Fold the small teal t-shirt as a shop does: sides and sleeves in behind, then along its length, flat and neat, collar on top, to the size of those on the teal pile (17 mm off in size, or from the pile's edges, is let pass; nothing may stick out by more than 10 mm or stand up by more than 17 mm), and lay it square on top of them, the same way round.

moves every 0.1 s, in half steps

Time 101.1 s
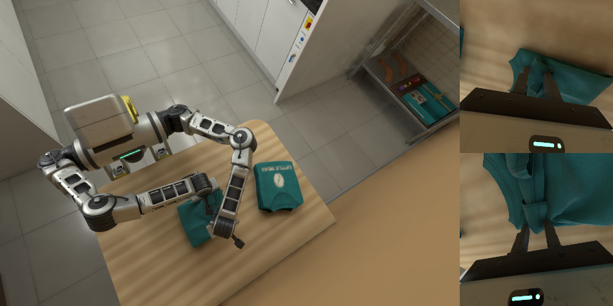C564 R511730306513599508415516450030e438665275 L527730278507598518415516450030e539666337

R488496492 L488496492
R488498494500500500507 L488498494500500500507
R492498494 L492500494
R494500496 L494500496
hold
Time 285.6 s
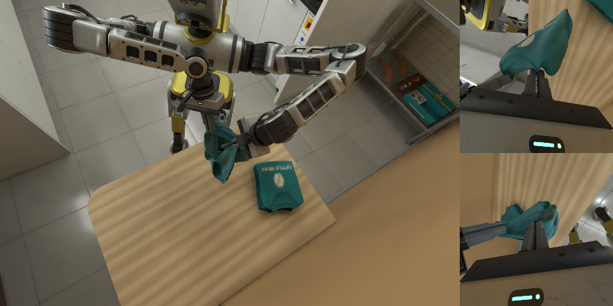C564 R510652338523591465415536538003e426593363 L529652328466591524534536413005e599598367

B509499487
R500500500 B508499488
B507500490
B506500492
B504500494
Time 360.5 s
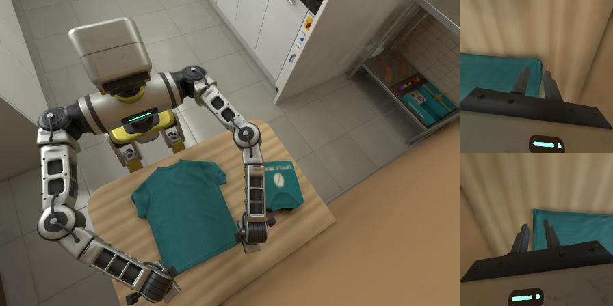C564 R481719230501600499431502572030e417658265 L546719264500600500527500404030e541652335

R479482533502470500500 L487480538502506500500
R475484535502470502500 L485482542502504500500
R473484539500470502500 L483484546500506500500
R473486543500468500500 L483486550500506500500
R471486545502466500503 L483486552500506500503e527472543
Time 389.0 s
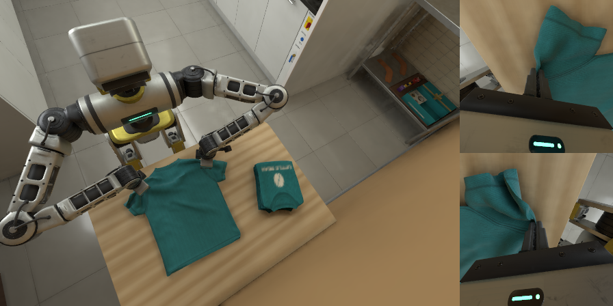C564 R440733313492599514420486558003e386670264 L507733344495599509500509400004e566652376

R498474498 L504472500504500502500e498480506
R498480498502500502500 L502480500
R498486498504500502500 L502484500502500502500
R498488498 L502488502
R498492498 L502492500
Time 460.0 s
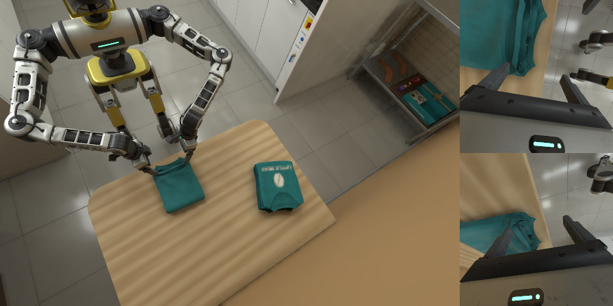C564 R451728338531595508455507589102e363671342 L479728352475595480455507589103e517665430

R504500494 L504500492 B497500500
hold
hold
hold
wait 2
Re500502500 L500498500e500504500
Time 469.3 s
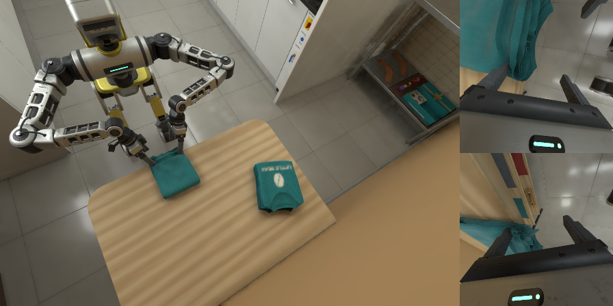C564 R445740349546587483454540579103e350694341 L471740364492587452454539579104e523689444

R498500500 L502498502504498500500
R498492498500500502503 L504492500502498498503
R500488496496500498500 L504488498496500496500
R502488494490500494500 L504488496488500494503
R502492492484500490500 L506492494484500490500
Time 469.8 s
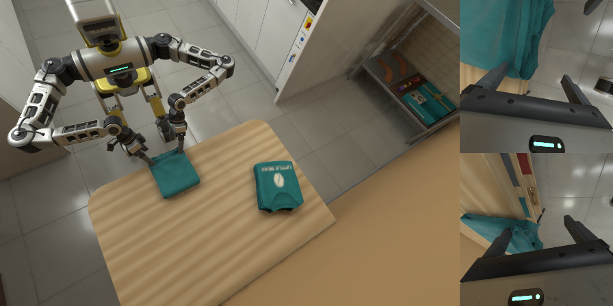C564 R445738348548585478454545577106e349693341 L472738364496585447455546577108e524688445

R504498492482500489503 L508498494482500489500
R506500490480500487500 L508500490478498487500
R506502488476500487500 L508504490478498485500
R506506486476500487500 L510506488478500485500
R508506486478500487500 L512506486478500487500
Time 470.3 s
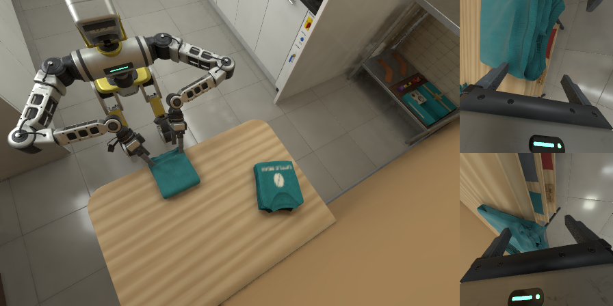C564 R447738345558572461461566565109e347697341 L474738361506572431462566565108e524692447

R512508484478500487500 L511508482478500487500
R513508480480500487500 L511508480480500489500
R513508478484500490500 L511508478484500490500
R511508478488500494500 L513506480488500492500
R511506482494500496500 L511506482492500496500
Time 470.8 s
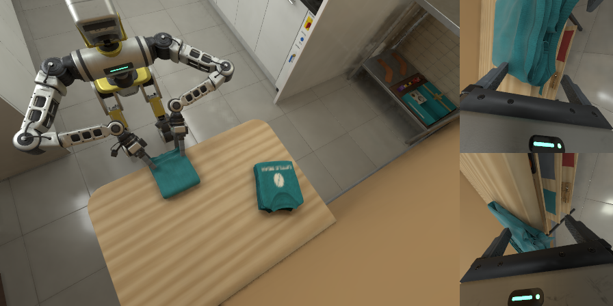C564 R450740340564560452467578554109e347702342 L477740356512560421468578554108e524697447

R510504484498500498500 L510504484
R508502484498500498500 L510504484
R508502486 L508502488
R506502490 L506502490500500498500
R504502494 L504500492
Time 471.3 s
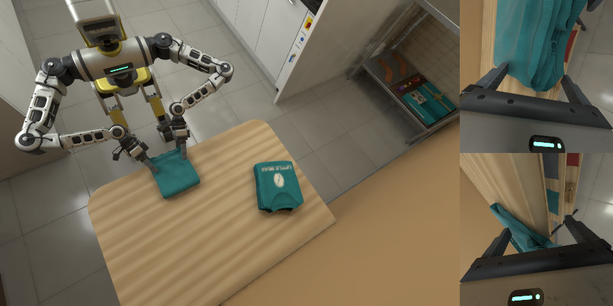C564 R452741335564558451469579552109e348703342 L480741351513558420469579553108e523698446

R502500496
hold
hold
hold
R502494498498500498500 L502494496496502500500
R504486496496500496494 L504486494494502500495
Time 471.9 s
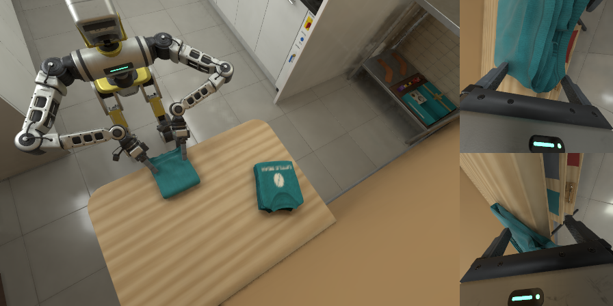C564 R452741335565558450469579552109e348703342 L480741351513558419469579552108e523698446

R502486498 L504486496
R500488498498500498493 L500488498498500498493
R498492502 L496492504
R496494506500500500490 L494494508500500500490
R494496510 L494496510e502492502
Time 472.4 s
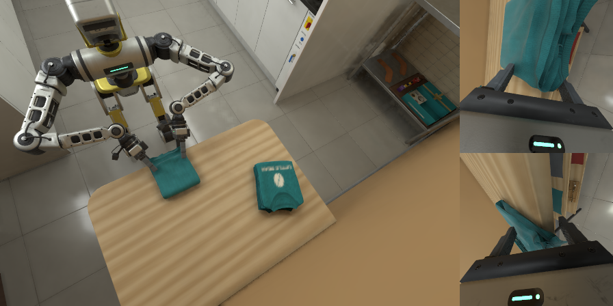C564 R452737335566556449470581551086e347702342 L479737351512556418470581550086e524697446

R492496512500500500490e496494498 L494498510500500500490
R492496512e496492498 L494498510
R494498512500500500490 L492498512500500500490
R494500510 L494498512
R494500510500500500490 L494498510500500500490
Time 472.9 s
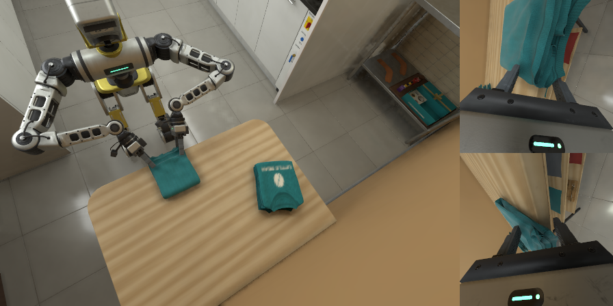C564 R450737338566556449470581551066e346701342 L478737354512556418470581550066e524696447

R496500508 L494500508
R496500506500500500491 L496502506500500500491
R496502504 L498504504
R498502504500500500492 L498504504500500500492
R498504504
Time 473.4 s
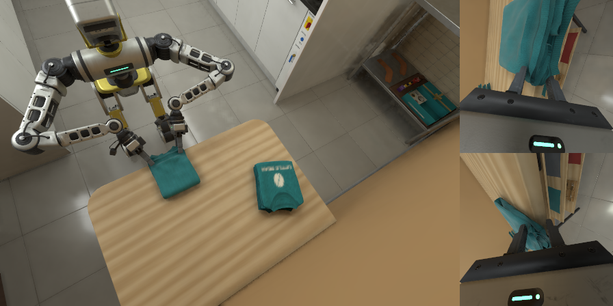C564 R449737340566556449470581551039e346702342 L477737356512555418470581550039e524697448

R498504504500500500495 L498502502500500500496
L498502502
R500502500500500500497 L498502502500502500497
R500502500
L500504500
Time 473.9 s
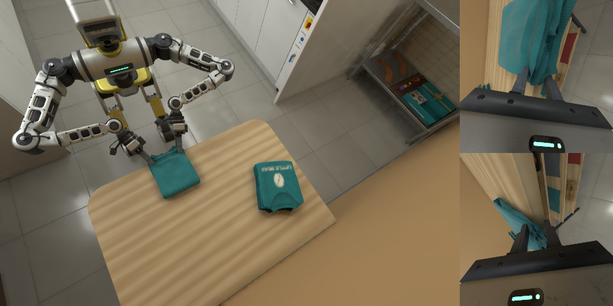C564 R449737340566556449470581550031e346702342 L476737356512555418470581550032e524697448

R500502500
hold
hold
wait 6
R500500500500500500496 L498500500502498500495
R500500500500500502490 L498500502502498500490
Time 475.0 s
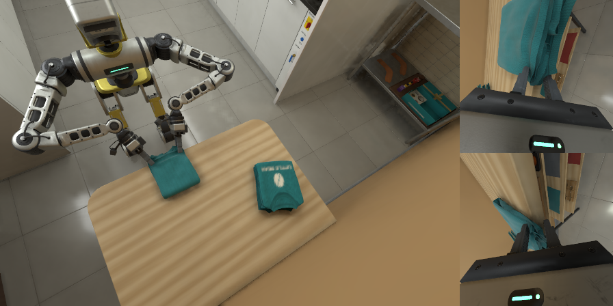C564 R449738340566555449471581550028e346702342 L476738356512556418470581550028e524697448

R500500502
R498502504502500502497 L498502504502500500496
R498500504502500500500 L498500504
R498500504502500500492 L498500504502500500493
R498498502 L500498502
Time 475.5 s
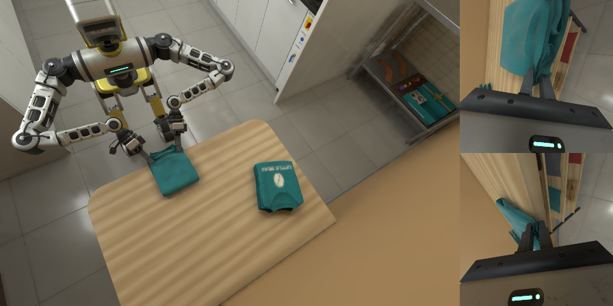C564 R449736341566555449471581550012e346702342 L476736357513556418471581550013e524697448

R498500500502500502494 L500500500502500502493
R500498498500500502494 L502496498500500502493
R502500496 L502500498
hold
hold
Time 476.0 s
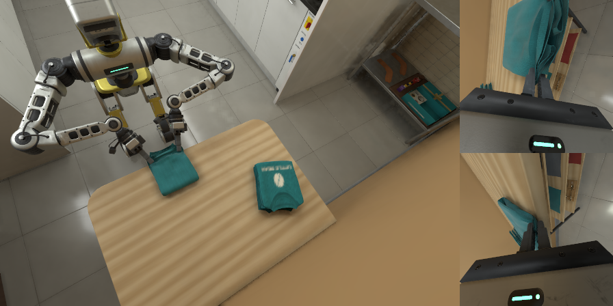C564 R449735341566556449470581550007e346701342 L476735357512555418470581550008e524696448

R500502500
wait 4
R502494496502500500500 L502496498504500500500
R502488496 L504490496
R504482494502500502500 L504484494504500502500
R506478492504500502500 L506480494
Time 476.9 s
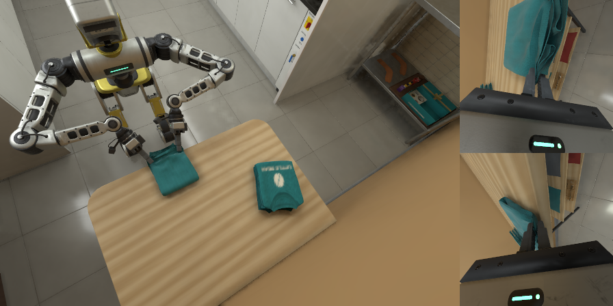C564 R450733340565557450469580551007e346699342 L477733356512557419470580552007e524694447

R506476490504500502500 L506476492504500502500
R506474490504500502500 L506474490504500502500
R508472488504500502500 L508472486504500504500
R510468484506500504500e504488498 L510468484506500504500e498470494
R511464480510500506500e512464498 L511464482510500506500
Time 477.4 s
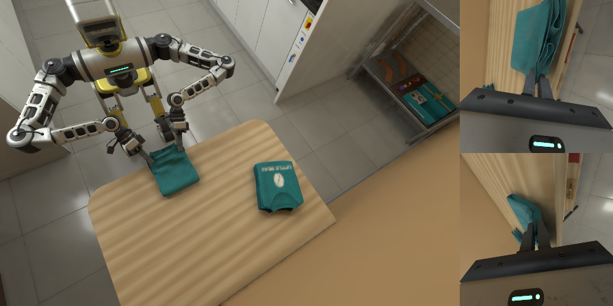C564 R451726337564560452468578554007e347695341 L478727353511561421468577555007e524689446

R511462478512500508500 L513462478512500508500
R513458478512500508500 L513460478512500508500
R513458478512500508500 L511458478512500508500
R511458480512500508500 L511458482514500508500
R510460484514500508500 L510458484514500508500
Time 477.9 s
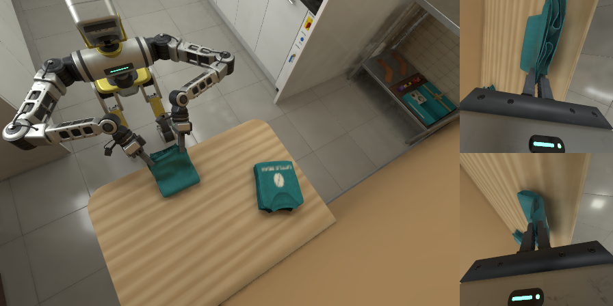C564 R455714331559570461462567564007e352685341 L482714347506571430463567565007e522681442

R508460488514500508500 L508460488512500508500
R506462490512500508500 L506462492512500508500
R506462492512502508500 L506462492512500508500
R504462494514502508500 L504462492514500508500
R504462494514500508500 L504464494514500508500
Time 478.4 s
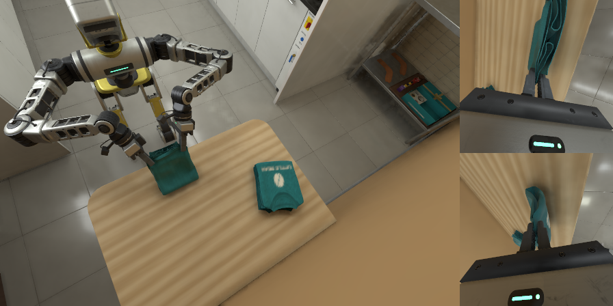C564 R457703328553579470458555572007e357678342 L484704344501580440458555572007e519675438

R504464494512500508500 L504462496512500508500
R504464498512500508500 L504464498512500508500
R504466502512500508500 L502464500510500508500e488476488
R500466506510502506500 L500464506510500506500
R498462514508502506500 L500464512510502506500
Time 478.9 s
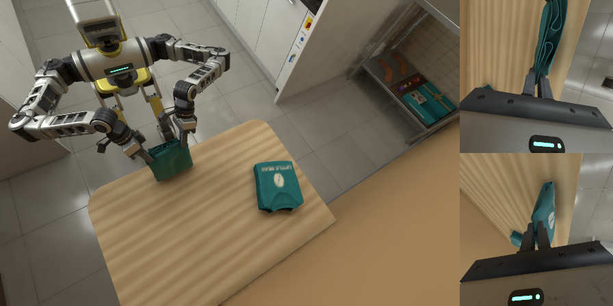C564 R458694328548585479455544577007e364672343 L485694344495585448455545577007e516669434

R495462524508504506500 L499464520510506506500
R495466532508506506500 L497466528510506506500
R493472538508508504500 L495472532508506504500
R493482542506510502500 L497482532506508502500
R493490544504510502500 L499490534504510502500
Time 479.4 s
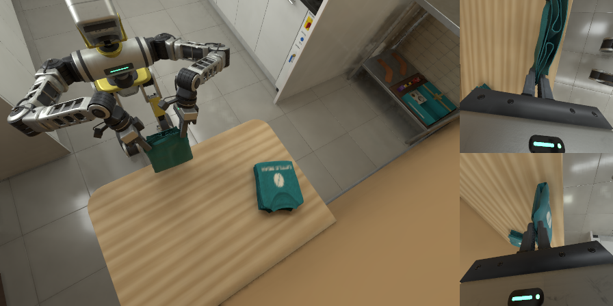C564 R456685337543589483458536583007e366666345 L484685351489589456458535584007e516666436

R495498546504510502500 L501496538502510502500
R495500552502510500500 L501500542502512502500
R496500558502512500500 L501502546502512502500
R496500560502514502500 L499500548502514500500
R496500562502514502500 L501500548502514500500
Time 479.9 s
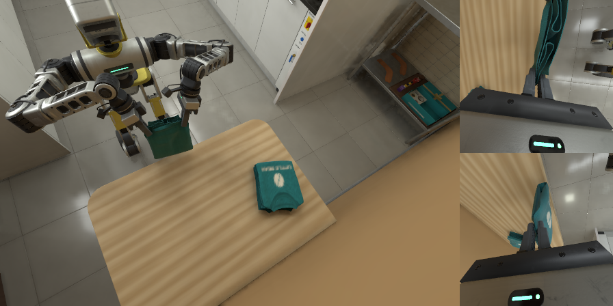C564 R455685352540589480468534588007e367663347 L484685363483590459467534588007e520668444

R498500562500514500500 L501500548500514500500
R500500562500512500500e514474514 L503500548500512500500
R500502558500512500500 L503502546502512500500
R500502556502510500500 L503504544502512500500
R502504556502510500500 L503506544500512502500
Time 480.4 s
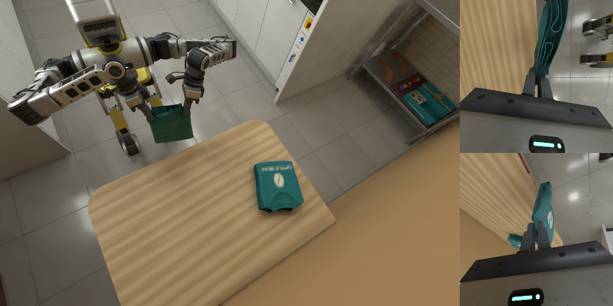C564 R454685369538589476478534591007e372657350 L485685376479590462478534592007e524671454

R504506556500510500500 L505506546500510502500
R506510556500510500500 L507508544502510500500
R506510554502510500500 L505510544502510500500
R506512554500510500500 L507512544500510500500
R505510550500508500500 L507510542500510500500
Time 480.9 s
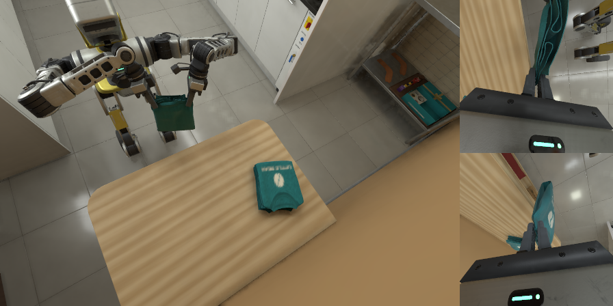C564 R456688384535589472487534593007e380652356 L487688388474590464487534593007e526676465

R503506530 L505506526
R500502510
hold
R500500500
R500500500500502500500
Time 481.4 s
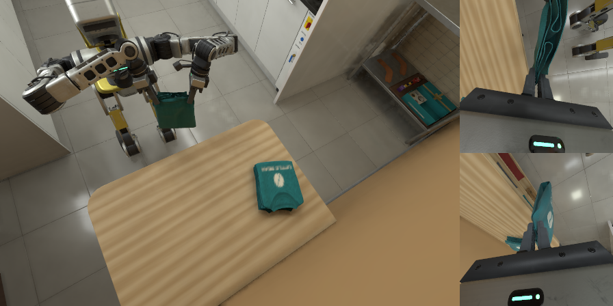C564 R456689388535589472489534593007e382651357 L487689392474590465489533594007e526677468

hold
hold
hold
hold
hold
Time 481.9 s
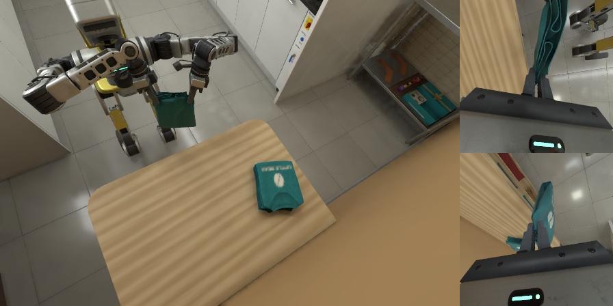C564 R456689388535589472489534594007e382651358 L487689392474590465489533594007e526677468

hold
hold
hold
hold
hold
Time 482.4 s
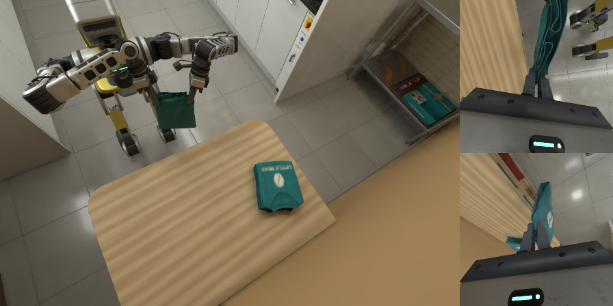C564 R456689388535589472489534594007e382651358 L487689392474590465489533594007e526677468

hold
hold
R500496500 L500498500e498490504
R500486500e498486500 L500488500e498482504
R500472500e498470500 L500472500e500472500
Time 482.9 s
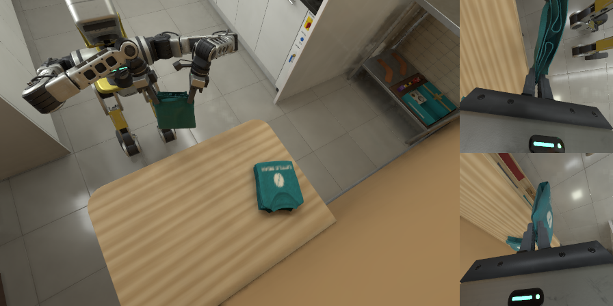C564 R456687388535590472489534594007e382650358 L487687392474590465489534594007e526675468

R500460500e498460500 L500460500e500460498
R500450500e498456502 L500450500e500454496
R500450500e500456502 L500450500e500456496
R500456500e500458500 L500454500e500458498
R500460500e500460500 L500460500e500460500
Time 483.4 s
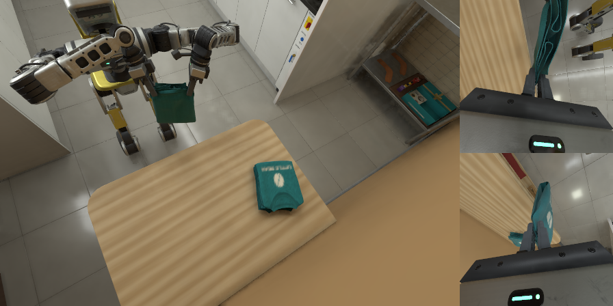C564 R456676388534590472489534594007e382638358 L487676392474590465489533594007e526663467

R500460500e500460500 L498460500e500460500
R500460500e500460500 L498460500e500460500
R500462500e500460500 L500462500e500460502
R500462500e500462500 L500462500e500462502
R500468500e500464498 L500468500e500466502
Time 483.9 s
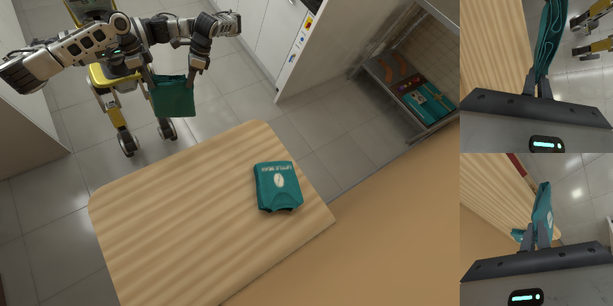C564 R456664388535590472489534594007e382627358 L487664392474590465489533594007e526652468

R500482500e500474496 L500482500e502474504
hold
hold
hold
hold
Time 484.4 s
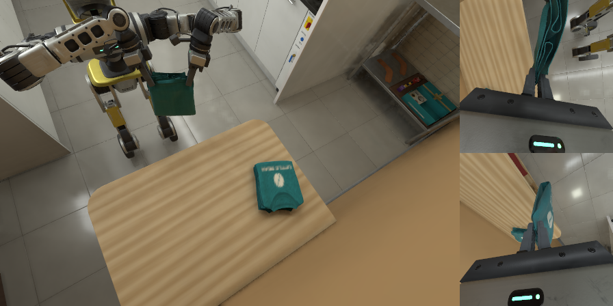C564 R456662388535590472489534594007e382624358 L487662391474590465489533594007e526649468

R500498500
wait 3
B500500502
B501500508
B503500518
B504500527
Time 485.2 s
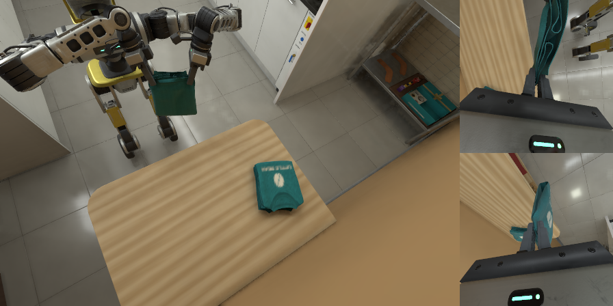C564 R458661389535589473487534593007e385624357 L489661393475590464487533593007e526649471

L502500502 B505500536
B506500544
B507500552
R502500502 B507501558
L500500502 B508501564
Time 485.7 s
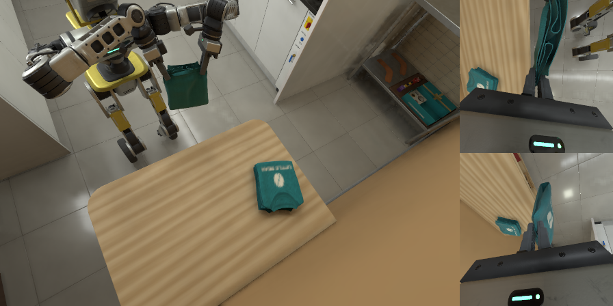C564 R470661398540590479471534589007e404624353 L500662408481590460470533589007e522649491

R500500502500498500500 B509501570
B510500574
B510500577
B510501579
B511501580
